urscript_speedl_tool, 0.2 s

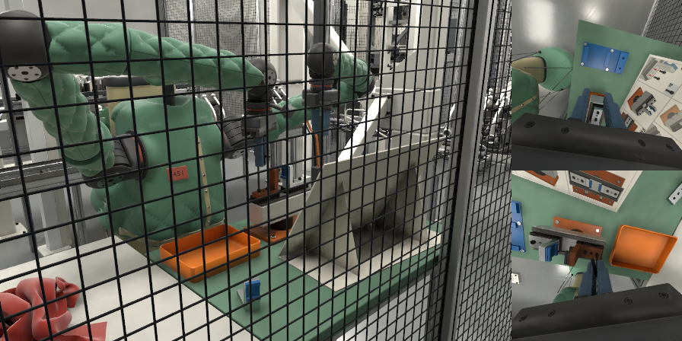R 6 277 1048, 0 100 0, -41 0 -91, 5. L 187 243 1255, 0 100 0, 65 0 -76, 25. Camera 1310, -1 28 96, 100 2 0

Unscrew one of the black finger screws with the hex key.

speedl(in_tool([-0.005, -0.014, -0.001, 0.01, -0.01, -2.23]), a=5) # right
rq_move(254) # right
speedl(in_tool([-0.002, 0.001, 0.000, 0.00, 0.00, 0.00]), a=5) # left
rq_move(196) # left
